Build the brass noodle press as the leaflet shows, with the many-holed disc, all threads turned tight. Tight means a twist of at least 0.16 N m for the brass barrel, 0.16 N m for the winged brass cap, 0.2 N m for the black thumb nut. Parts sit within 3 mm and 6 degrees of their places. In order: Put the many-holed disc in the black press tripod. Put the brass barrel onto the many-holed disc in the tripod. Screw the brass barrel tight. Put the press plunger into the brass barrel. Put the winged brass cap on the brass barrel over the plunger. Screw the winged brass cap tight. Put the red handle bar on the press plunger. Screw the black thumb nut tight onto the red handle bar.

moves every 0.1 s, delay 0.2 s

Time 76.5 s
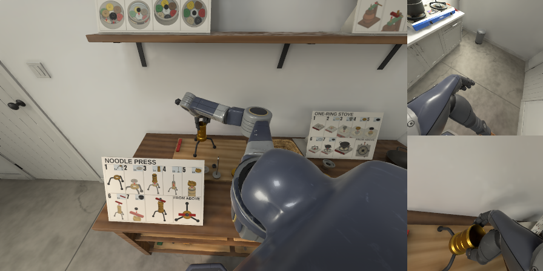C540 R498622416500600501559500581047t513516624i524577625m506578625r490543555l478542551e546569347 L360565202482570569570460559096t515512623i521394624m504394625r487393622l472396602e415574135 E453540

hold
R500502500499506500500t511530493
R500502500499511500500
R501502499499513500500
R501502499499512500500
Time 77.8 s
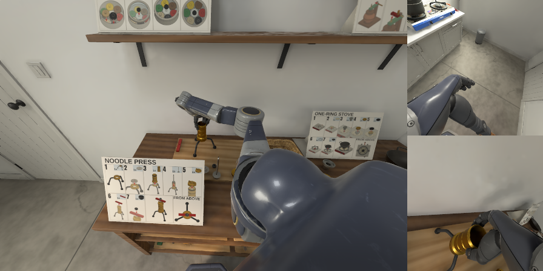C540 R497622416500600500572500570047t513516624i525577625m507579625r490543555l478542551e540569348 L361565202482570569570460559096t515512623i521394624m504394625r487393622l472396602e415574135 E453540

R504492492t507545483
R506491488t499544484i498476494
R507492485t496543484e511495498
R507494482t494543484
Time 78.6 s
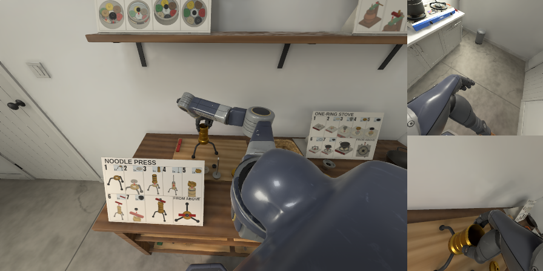C540 R501620406500600500573500569046t523517624i523578625m505576625r490543555l478542551e548568346 L361565202482570569570460559096t515512623i521394624m504394625r487393622l472396602e416574134 E453540

R505497486t498544484
R505497488
R504499490
R503501493e503500499
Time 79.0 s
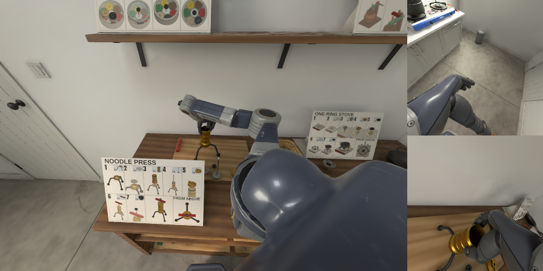C540 R503621400500600500573500569046t518517624i523578625m505578625r490543555l478542551e553569344 L361565202482570569570460559096t515512623i521394624m504394625r487393622l472396602e416574134 E453540

R501503495e500501500
R501502497e500500500
R502503498t501543484i498477495m501477492e500500500
hold
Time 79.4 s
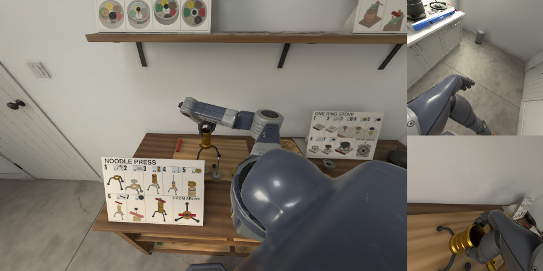C540 R504622398500600500573500569046t516517624i523577625m505578625r490543555l478542551e554570344 L361564202482570569570460559096t515512623i521394624m504394625r487393622l472396602e416574134 E453540

hold
hold
hold
hold
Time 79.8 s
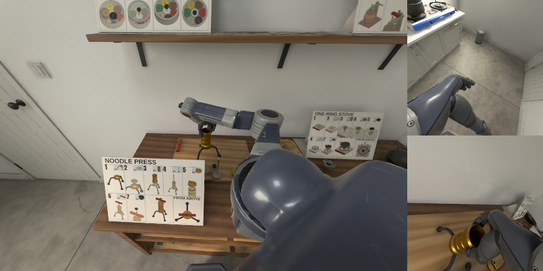C540 R504622398500600500573500569046t516516624i525577625m507578625r490543555l478542551e555570344 L361565202482570569570460559096t515512623i521394624m504394625r487393622l472396602e416574135 E453540

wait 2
R502504499t499524495i498489498m500489497
R502503499499499500500t500501500i500499500m500499500
R503502498t500499500i500502500m500501500
Rt500498500i500503500m500503500
Rt499498499i500504500m500504500
R501501499t499493499i500506500m500507500r500499502l500499501
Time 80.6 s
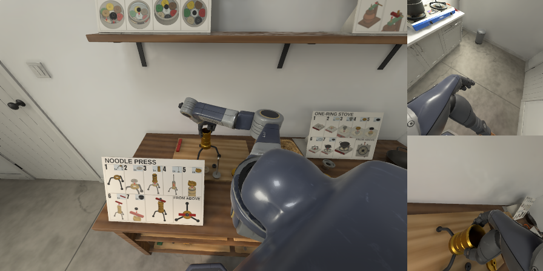C540 R504622398500600500572500569050t517514625i525578625m507579625r490543555l478542551e555570344 L361565202482570569570460559096t515512623i521394624m504394625r487393622l472396602e416574135 E453540

Ri499507500m500506500r500498506l501497503
R500499499501497501500t499493500i499507500m500506500r500499505l501498505
R501497499502494502500t499498500i499503500m500502500r500499503
R502495499504491504500r500499505
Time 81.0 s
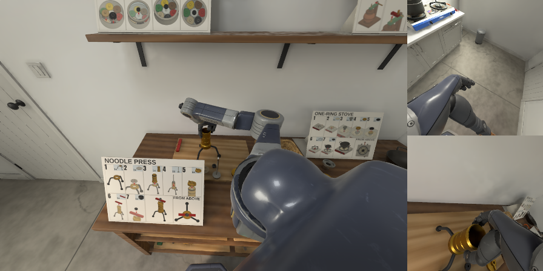C540 R504623398500600499572500569062t516508624i525585625m507585625r490541558l478540552e555570344 L360564202482570569570460559096t515512623i521394624m504394625r487393622l472396602e415574135 E453540

R502493499505487506500i500499500r500499505l500501503
R502490498505484507500t500501501
R502487499505483507500l500500503e528499484
R503487501504483508500e526500483
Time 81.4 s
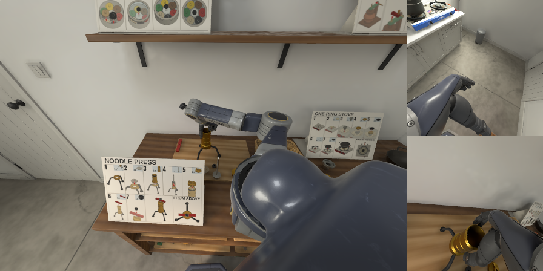C540 R504621398494600504562500578067t515506624i524588625m507587625r490540564l478539556e562570340 L361564202482570569570460559096t515512623i521394624m504394625r487393622l472396602e415574135 E453540

R504487504504483508500e525502482
R508489508504483509500e526505479
R513492511503483509500
R521496505502484509500
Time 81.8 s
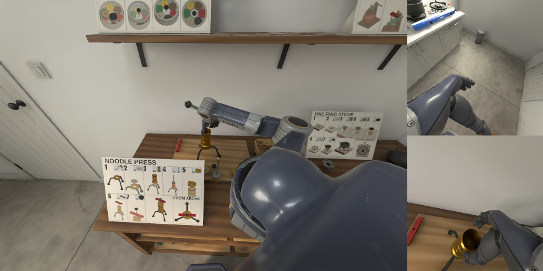C540 R505616399482598508540500592066t515506625i524587625m507587625r490540566l478539559e573571333 L360565202482570569570460559096t515512623i521394624m504394625r487393622l472396602e415574135 E453540

R526502496502484509500
R527506488501483510500
R525509483501484509500
R519509483501487507500
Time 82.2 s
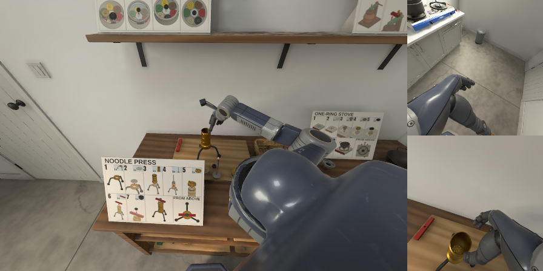C540 R512614401467594505515500599066t515506625i524587625m507587625r490540566l478539559e585576321 L360565202482570569570460559096t515512623i521394624m504394625r487393622l472396602e415574135 E453540

R512508484500490505500
R509506486500491505500e497533482
R509507486500490505500e479562483
R512512481499488506500e468568482
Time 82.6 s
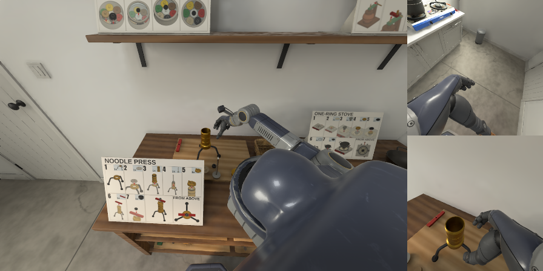C540 R520618394457590498495500600066t515506625i524587625m507587625r490540566l478539559e591585307 L360565202482570569570460559096t515512623i521394624m504394625r487393622l472396602e415574135 E453540

R514515477498485507500e468554483
R511515476497483508500e474536488
R508514477497483508500e479524494
R505513479496483508500e481517501
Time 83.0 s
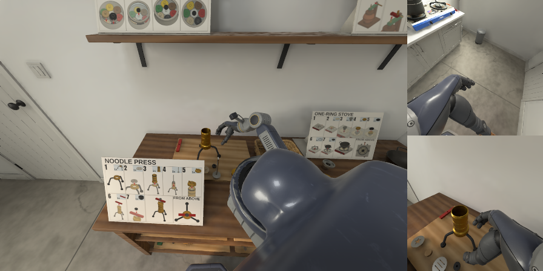C540 R524622386449586489477499597066t515506625i524587625m507587625r490540566l478539559e580611299 L360565202482570569570460559096t515512623i521394624m504394625r487393622l472396602e415574135 E453540

R502513482496482508500e482513506
R501512484495482508500e484508511
R500510486495483507500e490502513
R499508489495483507500
